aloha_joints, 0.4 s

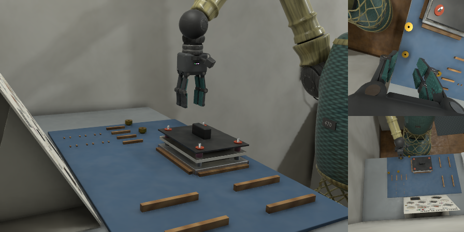R joints 159 13 20 118 -24 -49 -70, 615 -138 109, -1 0 -100, 98 20 -1, 50. Torso joints 420. Base. Camera 990 931 342, -28 -93 -24, -96 28 3
[2.779, 0.221, 0.343, 2.055, -0.426, -0.860, -1.224, 0.44, 0.420, 0.000, 0.000, 0.000]

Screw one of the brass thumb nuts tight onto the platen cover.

[2.740, 0.204, 0.327, 2.092, -0.448, -0.771, -1.206, 0.32, 0.420, 0.000, 0.000, 0.000]
